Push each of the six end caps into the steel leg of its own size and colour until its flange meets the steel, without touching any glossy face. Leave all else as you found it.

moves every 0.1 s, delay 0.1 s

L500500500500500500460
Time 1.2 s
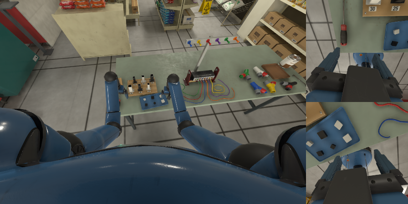C561 R532684365500600500600500494094e546639288 L434677363500600500600500493094e442643288

R506494502502500500500 L507498500502500500460
R515486506504500500500 L517495501505499500460
R526477509506500500500 L529491501508499500500
R535469512508500499500 L540488502510499500460
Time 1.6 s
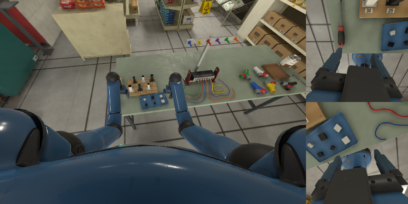C561 R537680367500600504600500494094e547639287 L439676364500600505600500494076e443643286

R540465514509500499500 L545488502511498499471
R540464515509500499500 L545487502511498499500
R539464515508500499500 L544487502511499499500
R539464516508500499500 L544487503511499499500
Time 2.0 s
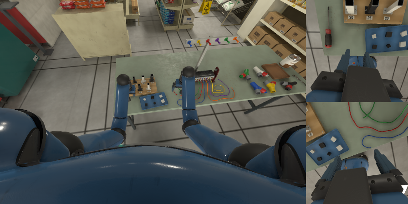C561 R553665373501598518600500494094e552639289 L459670365500598522600501497040e448645280

R539464516508500499500 L544488503510498499500
R539464515508500500500 L545487503510498499500
R533470512508500500500 L537488502510499500500
R523480508506500499500 L525492501507499500500
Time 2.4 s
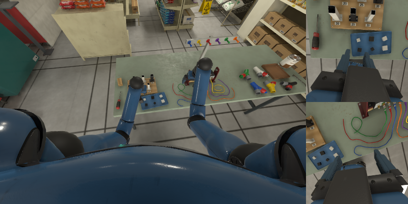C561 R572647381501595531600501494094e561634296 L480664366500592539600501500040e454646277

R512489504503501499500 L513496500504500499500
hold
hold
L499500501
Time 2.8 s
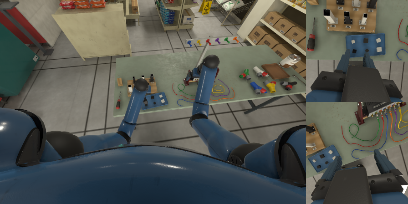C561 R576645382502594534600500493094e562634297 L483663366500591542600500500040e455646276

hold
hold
hold
hold
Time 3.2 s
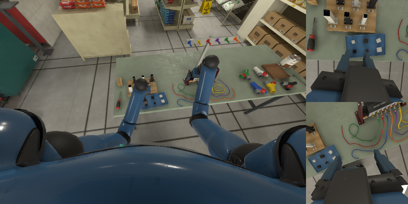C561 R575645382502594534600500493094e562634297 L483663366500591542600500500040e455646276

hold
R500503500e500504499 L500503499e500504499
R500509500e500510499 L500509499e500509499
R500514500e500515500 L500514500e500515500
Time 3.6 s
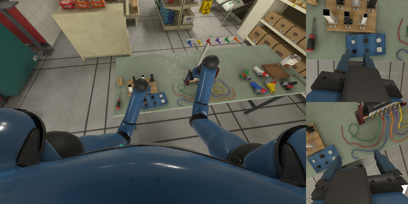C561 R576645382502594534600500493094e562634296 L483663366500591542600500500040e455646276

R500519500e500519499 L500519500e500519500
R500523500e500522498 L500523500e500521498
R500524500e500522497 L500525500e499521498
R500521500e500521499 L500522500e500520499
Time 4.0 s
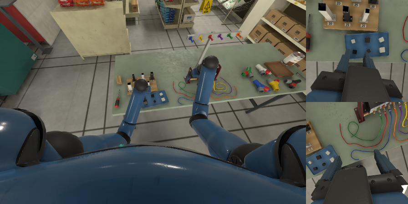C561 R575646382502594534600500493094e562634296 L483664366500591542600500500040e455646275

R500521500e500521499 L500521500e500520499
R500519500e500520500 L500519500e500520500
R500518500e500520500 L500519499e500520500
R500519500e500520499 L500519500e500520500
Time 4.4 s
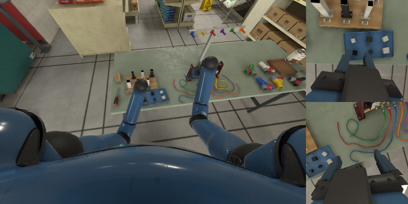C561 R576646382502594534600500493094e562634296 L483665366500591542600500500040e455646275

R500520500e500520499 L500520500e500520499
R500519500e500520500 L500518500e500520500
R500518500e500520500 L500518499e500520500
R500519500e500520499 L500520500e500520499
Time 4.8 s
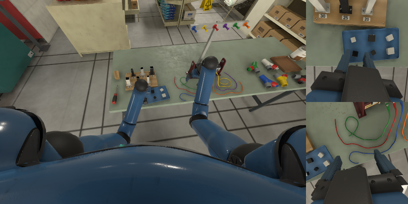C561 R576646382502594534600500493094e562634296 L483664366500591542600500500040e455646275

R500519499e500520499 L500520500e500520500
R500519499e500520499 L500519500e500520500
R500519500e500520500 L500518500e500520500
R500519500e500520500 L500519500e500520500
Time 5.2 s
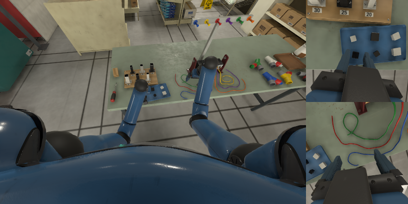C561 R576647382502594534600500493094e562634296 L483665366500591542600500500040e455646275

R500517500e500520500 L500517500e500520500
R500513500e501518502 L500513500e501519502
R500507500e501511502 L500507499e501512502
hold
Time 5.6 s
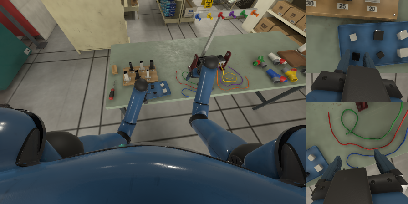C561 R576645382502594534600500493094e562634297 L483663366500591542600500500040e455646276

L500499500
hold
hold
hold
L500501500505500500500
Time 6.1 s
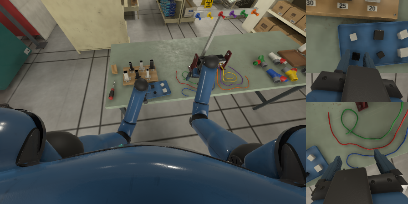C561 R576645382502594534600500493094e562634297 L483663366500591542600500500040e455646276

L500501499510500500500
L500502498512501500500
L500502499511501500500
L500503500
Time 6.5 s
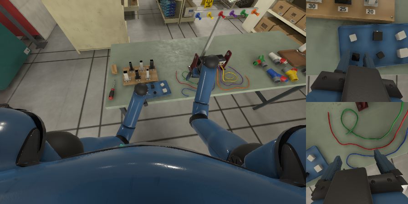C561 R576645382502594534600500493094e562634297 L483663366501584554600500499040e452648267

L500505501502500500500
L500505500
hold
L500500500
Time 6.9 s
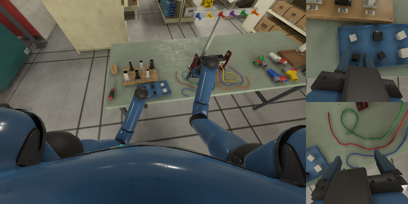C561 R576645382502594534600500493094e562634297 L483665366501582557600500499040e452648266

L500500500500500500461
hold
hold
hold
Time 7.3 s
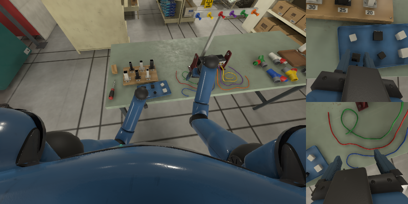C561 R576645382502594534600500493094e562634297 L484665366501582557600500499027e452648266

hold
hold
L500498500
L500488502
L501477505
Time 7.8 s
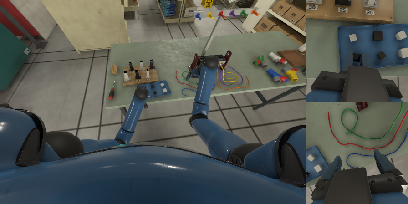C561 R576645382502594534600500493094e562634297 L484664366501582557600500499024e452648267

L502467514500499500500
L504462524500498500500
L506465532500498500500
L507471539500498500500
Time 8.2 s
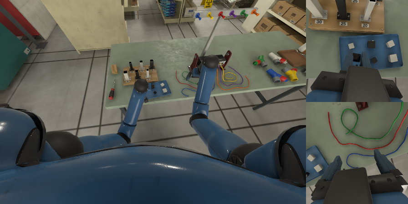C561 R576645382502594534600500493094e562634297 L485649374500582557600500501024e458644282

L507476543500498500500
L507480544500498500500
L508484545501498500500
L508487546501498500500
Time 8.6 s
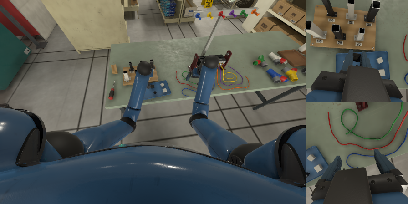C561 R576645382502594534600500493094e562634297 L488640391498582557600500503024e463637296

L508490548500498500500
L508492548500498500500
L509494548501498500500
L509496548501498500500
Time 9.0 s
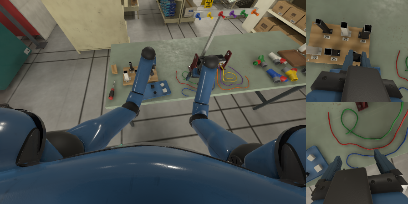C561 R576645382502594534600500493094e562634296 L492635415495582556600501507024e469620316

L509497546501498499500
L508498544
L506500535501499500500
L504500523501499500500
